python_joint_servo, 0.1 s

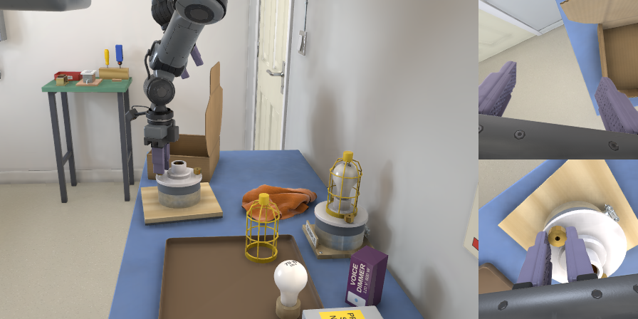R joints 73 -10 -127 95 -57 -19 -146, 245 55 120, -1 0 -100, 33 94 0, 21. L joints 7 116 -56 127 -15 -16 -107, 325 523 309, 43 9 -90, -48 -82 -31, 94. Torso joints 787. Base. Camera 336 -1039 549, 10 93 -35, 100 -10 3
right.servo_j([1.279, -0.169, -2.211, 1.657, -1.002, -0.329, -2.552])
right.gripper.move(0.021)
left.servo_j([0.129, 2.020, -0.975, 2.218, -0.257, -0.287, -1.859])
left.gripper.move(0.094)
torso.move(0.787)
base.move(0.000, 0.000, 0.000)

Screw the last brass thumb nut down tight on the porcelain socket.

right.servo_j([1.269, -0.171, -2.219, 1.643, -0.992, -0.331, -2.560])
right.gripper.move(0.011)
left.servo_j([0.129, 2.021, -0.976, 2.218, -0.257, -0.287, -1.859])
